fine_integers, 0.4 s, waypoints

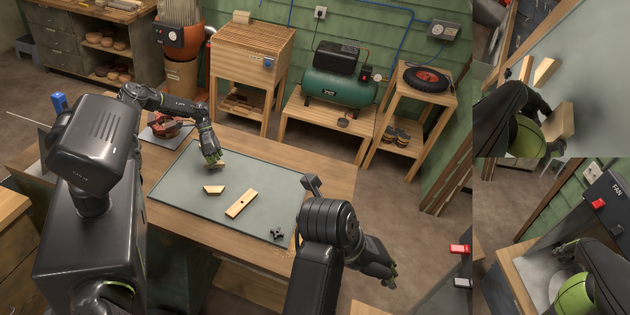R 490 -197 430, 0 0 -100, 100 0 0, 96, tips 15 -12 123, 21 106 124, 4 106 125, -13 107 122, -28 104 102. L 343 537 39, 32 -2 -95, 3 100 -1, 18, tips 15 -22 124, 15 -68 125, 7 -43 69, -9 -40 61, -21 -40 56. Base. Camera 185 -458 991, 18 72 -67, 98 -19 7
49027,-19749,42966,-22207,-22202,40,9600,1493,-1202,12307,2112,10563,12424,394,10632,12533,-1255,10667,12163,-2815,10435,10223,34344,53661,3919,450,28101,-266,1825,1499,-2243,12419,1480,-6788,12503,677,-4347,6906,-944,-4029,6119,-2067,-3951,5632,0,0,0

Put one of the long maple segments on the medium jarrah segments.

48998,-19744,42976,-22212,-22198,13,9600,1492,-1200,12307,2112,10562,12425,393,10631,12533,-1256,10666,12164,-2816,10434,10224,33923,57354,10219,-3560,27848,350,418,1602,-3900,12051,1726,-5102,12042,680,-4349,6415,-961,-4119,5677,-2100,-4058,5296,2,-2,-3
